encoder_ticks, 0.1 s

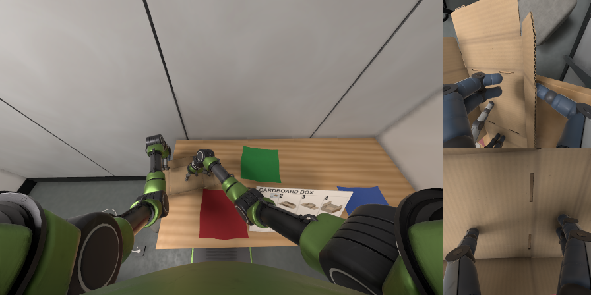R joints -36 24 58 39 -71 101, 484 149 16, 0 -1 -100, 26 -96 1, 126, tips 0 -75 146, 12 74 147, -12 74 147. L joints 14 20 70 4 -73 167, 547 346 43, -39 -2 -92, 92 3 -39, 43, tips 0 31 129, 12 -29 130, -12 -30 130. Torso joints 693. Base. Camera 103 0 907, 56 0 -83, -1 -100 0
1642,2318,2708,2496,1244,3192,126,0,-75,146,12,74,147,-12,74,147,2212,2271,2849,2091,1214,3950,43,0,31,129,12,-29,130,-12,-30,130,693,0,0,2048

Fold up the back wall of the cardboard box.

1640,2322,2676,2499,1261,3180,117,0,-64,149,12,60,150,-12,60,151,2210,2244,2894,2096,1211,3947,29,0,26,127,12,-30,130,-12,-30,130,692,0,0,2048
